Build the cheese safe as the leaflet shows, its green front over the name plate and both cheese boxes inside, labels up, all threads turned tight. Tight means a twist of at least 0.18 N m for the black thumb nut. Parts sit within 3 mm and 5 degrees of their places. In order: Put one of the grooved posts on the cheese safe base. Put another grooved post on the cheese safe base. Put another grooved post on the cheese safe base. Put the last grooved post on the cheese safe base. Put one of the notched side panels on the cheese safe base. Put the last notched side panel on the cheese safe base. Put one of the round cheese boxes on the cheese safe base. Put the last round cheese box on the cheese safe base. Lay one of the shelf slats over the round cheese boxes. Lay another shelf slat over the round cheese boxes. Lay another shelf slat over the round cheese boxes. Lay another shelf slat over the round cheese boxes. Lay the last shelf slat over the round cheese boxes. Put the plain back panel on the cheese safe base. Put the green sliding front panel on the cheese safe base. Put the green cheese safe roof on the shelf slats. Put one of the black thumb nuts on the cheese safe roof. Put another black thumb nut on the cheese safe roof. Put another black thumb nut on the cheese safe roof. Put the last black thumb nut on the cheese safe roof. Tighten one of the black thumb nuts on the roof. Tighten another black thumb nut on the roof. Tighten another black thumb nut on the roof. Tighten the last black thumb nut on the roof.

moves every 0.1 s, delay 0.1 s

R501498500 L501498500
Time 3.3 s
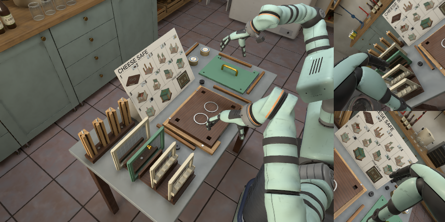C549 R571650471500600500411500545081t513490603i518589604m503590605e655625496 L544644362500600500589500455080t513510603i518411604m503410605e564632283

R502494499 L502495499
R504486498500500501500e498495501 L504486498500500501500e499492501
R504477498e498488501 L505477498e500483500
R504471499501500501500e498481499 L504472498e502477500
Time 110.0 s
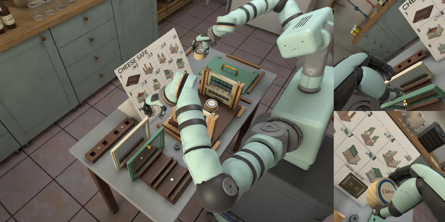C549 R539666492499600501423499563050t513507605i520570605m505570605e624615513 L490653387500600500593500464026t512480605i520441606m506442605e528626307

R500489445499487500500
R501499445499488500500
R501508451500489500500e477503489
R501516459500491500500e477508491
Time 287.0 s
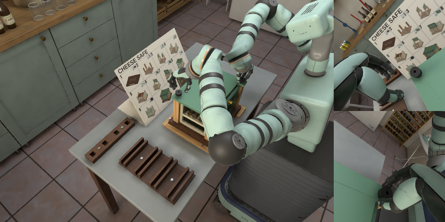C549 R580669449498600506587499550020t512523604i520554605m505556605e600611491 L512653419500600500588500452034t513484604i520438605m506437605e538623335

R502500500500558500500
R502500501500557500500
R501500501500555500500
R502500501500550500500
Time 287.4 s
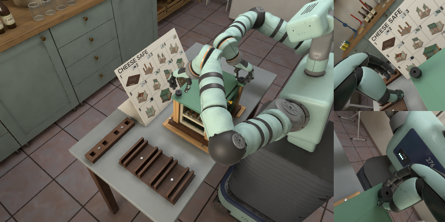C549 R580669450503600506594499467020t512522604i520554605m505555605e599630506 L512653419500600500588500452034t513484604i520438605m506437605e538623334

R502500500499531499500
R501500500499511499500
hold
hold
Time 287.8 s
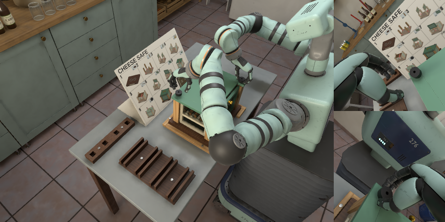C549 R580669450505600504576499435020t512522605i520554605m505555605e602641515 L512653419500600500588500452034t513484604i520438605m506437605e538623334

Rt502511497i499494498m500496498 L501494500500497500500
Rt501504499i500498499m500499499 L500489500500494500500
Rt500499500i500501500m500501500 L500484499500491500500
R501499500t500499500i500501500m500501500 L499480498500488500500
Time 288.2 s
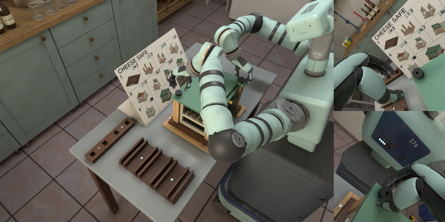C549 R580669450505600504576499435021t512522604i520555605m505556605e602641516 L512650419500600500591500458034t513484604i520438605m506437605e537622335

R502498500t500498500i500502500m500502500 L499478497500485500500
R502497500t500498500i500502500m500502500 L499476497500484501500
R501489500t500494500i500507500m500505500 L499479498500486501500
R502480501t500495500 L500484499500490500500
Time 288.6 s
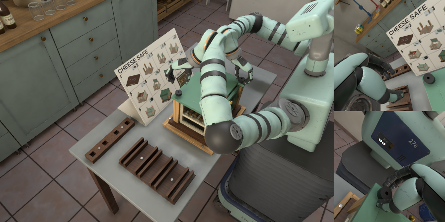C549 R580668450505600504576498435026t512519605i520557605m505558605e602641516 L511641418500600500598500479034t513484604i520438605m506437605e536619340

R502474504500496501500t501497500 L501490499500495500500
R503473509500492501500
R504479517500487500500
R504486525500481500500
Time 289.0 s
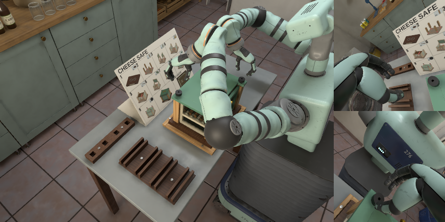C549 R580658453504600504581499442034t513516605i520563605m505562605e603633515 L510638417500600500599500485034t513484604i520438605m506437605e535617342

R505490531500475500500
R506491536500471500500
R506491538500469500500
R506492538500469500500e527447488
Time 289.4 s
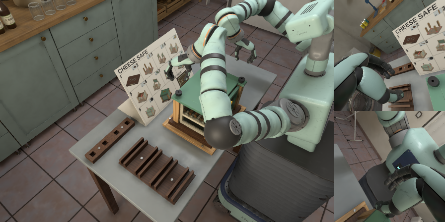C549 R582654467502600505597499477035t513516605i520563605m505562605e609620515 L510638417500600500599500485034t513484604i520438605m506437605e535617342

R507492539500468501500e531443481
R507490540500468501500e530453481
R506490540500469500500e526467486
R506491540500469500500
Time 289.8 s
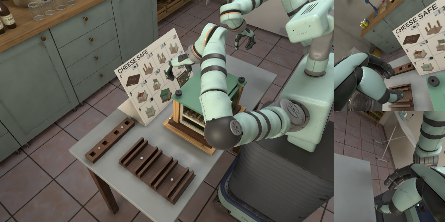C549 R583651484499600503597500524035t513516605i520563605m505562605e622598510 L510638417500600500599500485034t513484604i520438605m506437605e535617342

R506491540501468500500
R506491540501468500500
R506491539500468500500
R506492539500468500500e528498516
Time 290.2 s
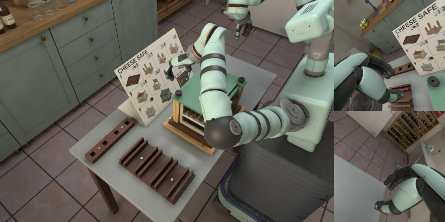C549 R585647501498600502575500566035t513516605i520563605m505562605e634590509 L510638417500600500599500485034t513484604i520438605m506437605e535617342

R506492540501468500500
R505492541501468500500
R505492540500469500500
R505491539500469500500e534514523
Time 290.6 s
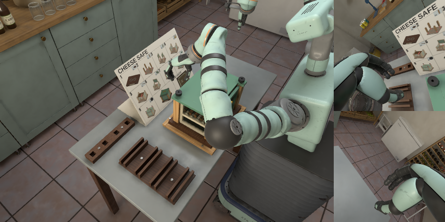C549 R587644518498600500537501593035t513516605i520563605m505562605e648589516 L510638417500600500599500485034t513484604i520438605m506437605e535617342

R506491539501468500500e534521526
R506492540501468500500
R505492538501470500500
R505493535501472500500
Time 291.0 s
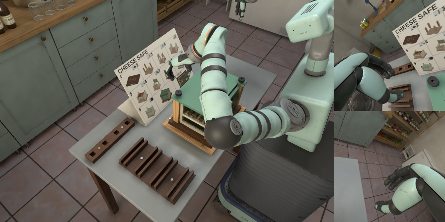C549 R588641536499600499490501599035t513516605i520563605m505562605e664597527 L510638417500600500599500485034t513484604i520438605m506437605e535617342

R504494529501477500500
R503495521501483500500
R502496510501491500500
hold
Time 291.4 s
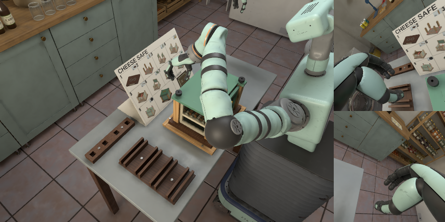C549 R590639547500600500460500592035t513516605i520563605m505562605e673604531 L511638418500600500599500485034t513484604i520438605m506437605e535617342

hold
hold
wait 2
R501499499
hold
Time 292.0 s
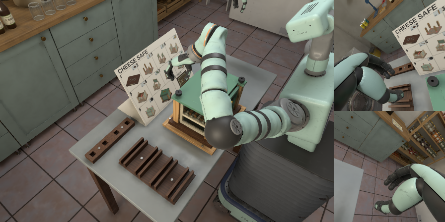C549 R590639547500600500459500591035t513516605i520563605m505562605e674604532 L510638417500600500599500485034t513484604i520438605m506437605e535617342

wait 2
L501498500
L500498502500501501500
L498497504501502503500
L496497506502503505500
L495496509502505507500e500498501
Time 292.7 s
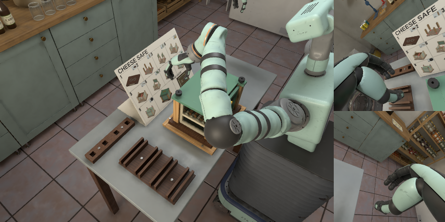C549 R590639547500600500459500591035t513516605i520563605m505562605e674604532 L510638419498600501599502484034t513484604i520438605m506437605e535617342

L494494511503507508500
L493492514504508510500
L492491516504510513500
L491488519504512515500e499500502
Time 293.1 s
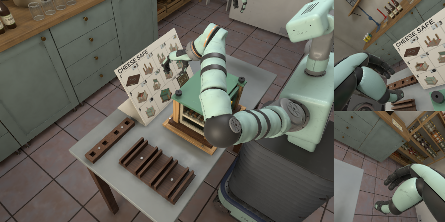C549 R590639547500600500459500591035t513516605i520563605m505562605e674604532 L506636424486599505596515475034t513484604i520438605m506437605e535617343

L491486521503514518500e499499502
R501498499 L493482524502517521500e498501502
L496479526502520524500e498502502
L499477528501521528500e498502502
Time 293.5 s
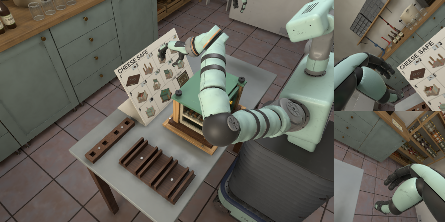C549 R590639547500600500459500591035t513516605i520563605m505562605e674604531 L501630434463592514581539456034t513484604i520438605m506437605e534617344

L503474529499523531500e498501503
L508472529498524534500e498502502
L511471526498523536500e499502500
L513473520498522537500e500504497
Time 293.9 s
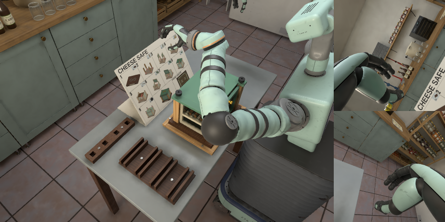C549 R589638547500600500460500591035t513516605i520563605m505562605e674604531 L501618447433568530537566434034t513484604i520438605m506437605e533617345

L513476513498520537500e502504494
L514482508496519537500e503505491
L516489505493518537500e503506490
L519499503489518538500e504506489
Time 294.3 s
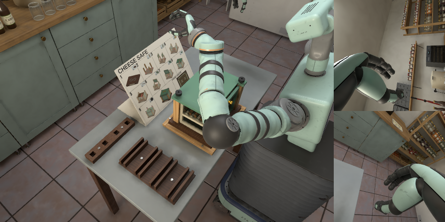C549 R590639547500600500459500591035t513516605i520563605m505562605e674604531 L505607455418528551478566428034t513484604i520438605m506437605e534618342

L520511500485518538500e505506488
L519523497481517538500e505506489
L516533494477515538500
L511543490473513538500
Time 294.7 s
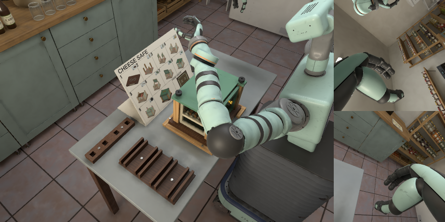C549 R589638547500600500459500591035t513516605i520563605m505562605e674604531 L514611456428496569432522430034t513484604i520438605m506437605e537621337

L506549487469513542500e504505492
L504546486466515553500
L502533488468520562500
L504518492473525562500
